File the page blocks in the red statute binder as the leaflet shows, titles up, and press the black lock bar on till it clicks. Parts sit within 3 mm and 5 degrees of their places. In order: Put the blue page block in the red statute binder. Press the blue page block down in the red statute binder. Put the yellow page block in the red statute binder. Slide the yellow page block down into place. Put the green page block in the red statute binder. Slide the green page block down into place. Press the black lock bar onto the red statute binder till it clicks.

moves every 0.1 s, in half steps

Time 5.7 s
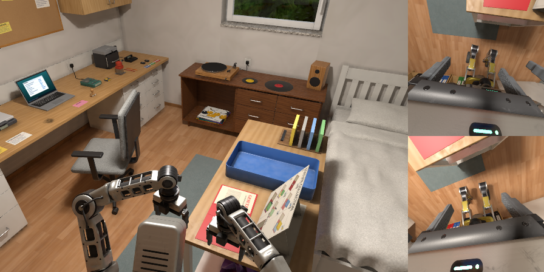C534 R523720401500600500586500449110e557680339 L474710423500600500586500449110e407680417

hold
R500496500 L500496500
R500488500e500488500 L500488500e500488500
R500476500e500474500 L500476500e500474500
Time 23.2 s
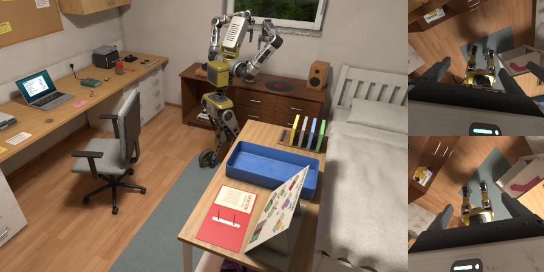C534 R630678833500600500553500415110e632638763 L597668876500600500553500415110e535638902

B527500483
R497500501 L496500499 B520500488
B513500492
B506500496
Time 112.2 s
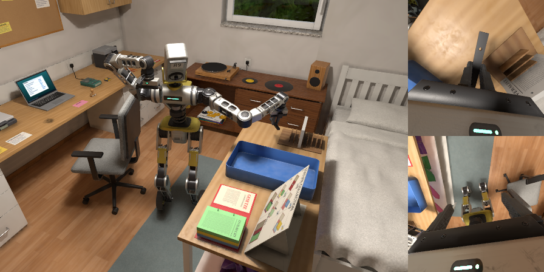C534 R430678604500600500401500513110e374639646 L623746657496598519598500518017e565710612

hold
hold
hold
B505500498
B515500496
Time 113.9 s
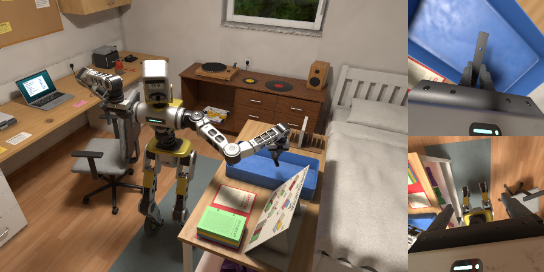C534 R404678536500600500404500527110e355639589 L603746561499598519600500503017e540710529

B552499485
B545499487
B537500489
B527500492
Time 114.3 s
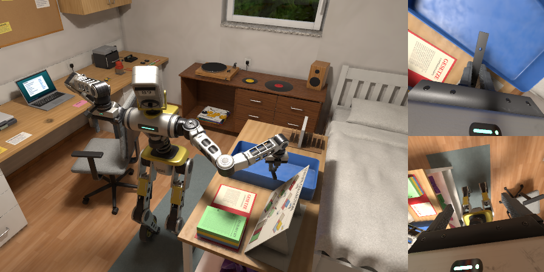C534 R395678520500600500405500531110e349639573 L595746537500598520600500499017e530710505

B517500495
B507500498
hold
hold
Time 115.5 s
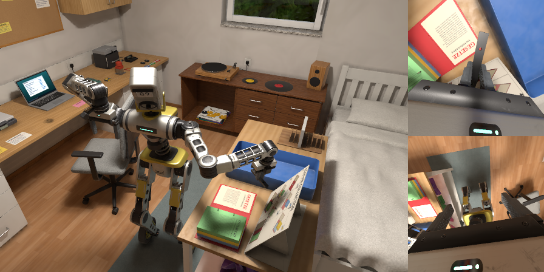C534 R394678517500600500405500531110e347639570 L572742518493598517591499541017e510699490

L413494432500464500500e412474478
L414498430500464500500e414474485
L414502430500462500500e412478491
L415508433497462501500e417482497
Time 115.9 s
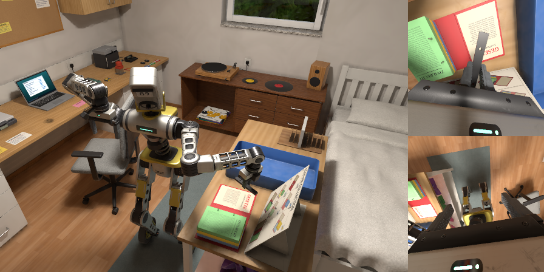C534 R394678517500600500405500531110e347638570 L553742503489598515576499565017e490694487

L419514434497462501500e425484502
L425518436500462500500e428492505
L433528443500462500500e443508506
L443536451500462500500e449520506
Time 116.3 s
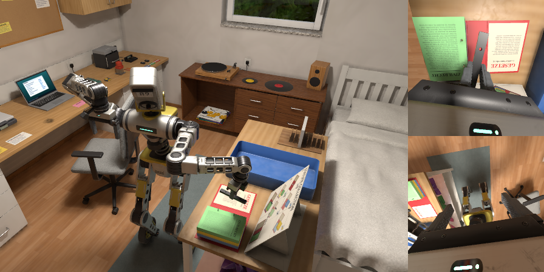C534 R394678517500600500405500531110e347639570 L537747490486598510555499583017e474693488

L455546459498464499500e462520506
L466552469498470499500e471524505
L481550483498480499500
L492542493500490500500
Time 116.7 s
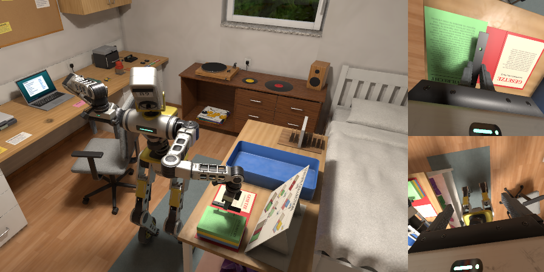C534 R394678517500600500405500531110e347638570 L531758484484599507538499593017e468698489

L498526499
hold
L500500500
hold
L500500500
L501502498499500502500
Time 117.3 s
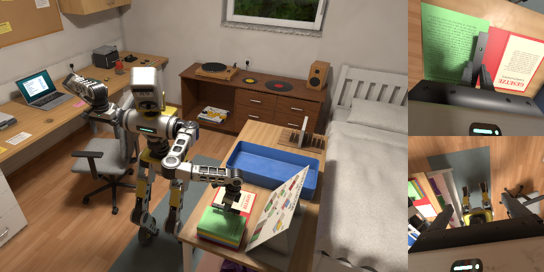C534 R394678517500600500405500531110e347639570 L531760484484599507537499593017e468700489

L503506499
L503512499499500502500
L503514499
L500518500
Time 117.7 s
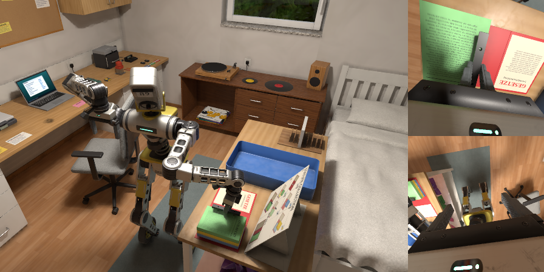C534 R394678517500600500405500531110e347639570 L531762484483598507537500593017e469701489

L500520500
L500514500
hold
hold
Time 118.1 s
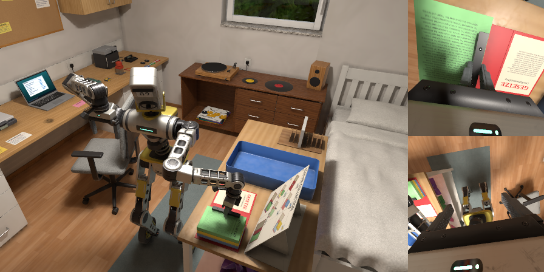C534 R394678517500600500405500531110e347639570 L531765484483598507537500593017e469703489

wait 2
L500504500
L500510500
L500514500
L500518500
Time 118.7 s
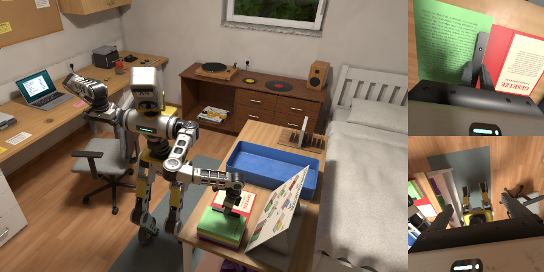C534 R394678518500600500405500531110e347638570 L531766484483598506537500593017e470703489

L500522500
L500522500500500500500
hold
hold
L500514500
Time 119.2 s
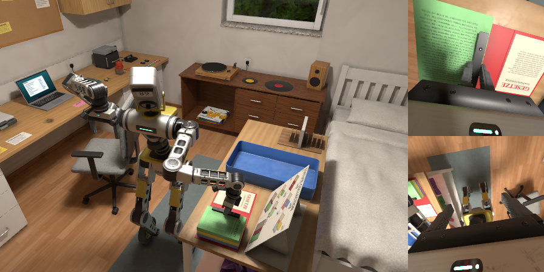C534 R394678518500600500405501531110e347638570 L531766484483598506537501593017e470703489

L500506500
L500500500
L500494500
hold
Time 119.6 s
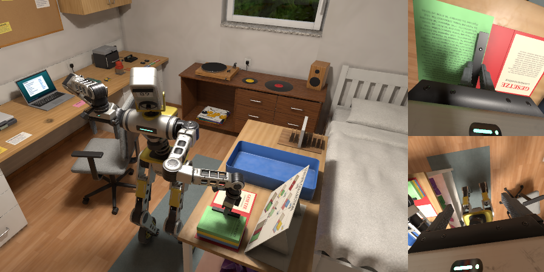C534 R394678517500600500405500531110e347639570 L531766484483598506537501593017e469703489

L500492500
hold
hold
L500494500500500500533
hold
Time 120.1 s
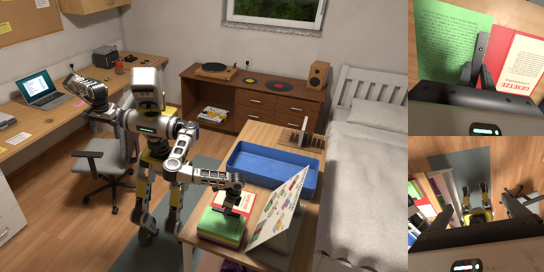C534 R394678517500600500405500531110e347638570 L531765484483598506537501593037e469703489

L500478500
L501462503
L511442506
L523430512
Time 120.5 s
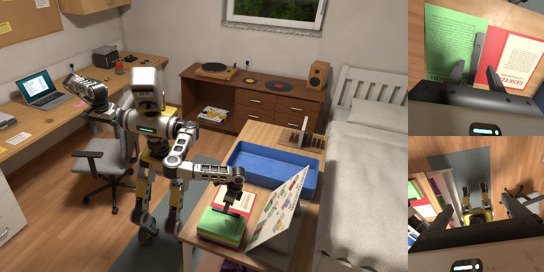C534 R394678517500600500405500531110e347638570 L533755485483598506537501593050e470699488

L547438525e542464493
L567454534e564472492
L574468538e570482494
L568474536e568486498
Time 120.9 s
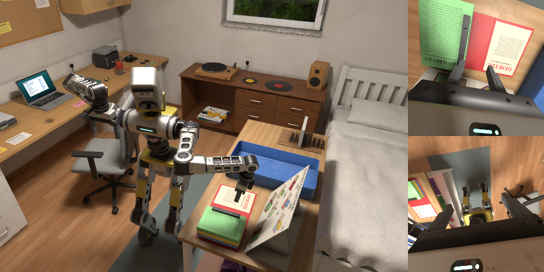C534 R394678517500600500405500531110e347639570 L547746492483598506537501593050e482693487

L552480526e552488501
L534486518
L518494508
L506498502
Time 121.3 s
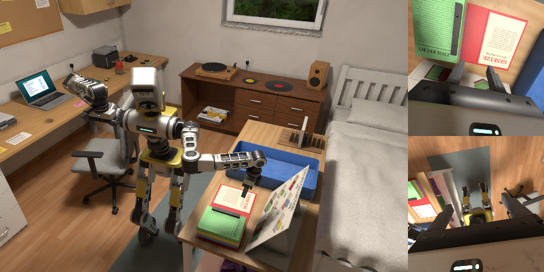C534 R394678517500600500405500531110e347639570 L553743495483598506537501593050e491691487

hold
hold
hold
hold
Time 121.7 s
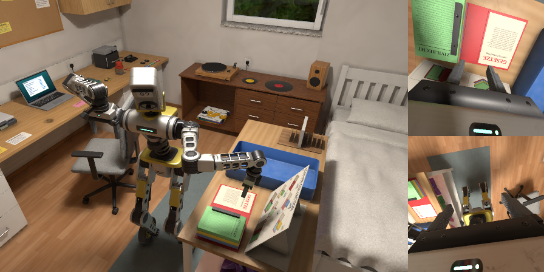C534 R394678517500600500405500531110e347639570 L553743495483598506537501593050e491691487

hold
hold
hold
hold
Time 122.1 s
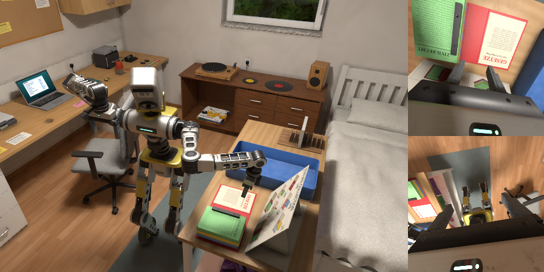C534 R394678517500600500405500531110e347639570 L553743495483598506537501593050e491691487

done
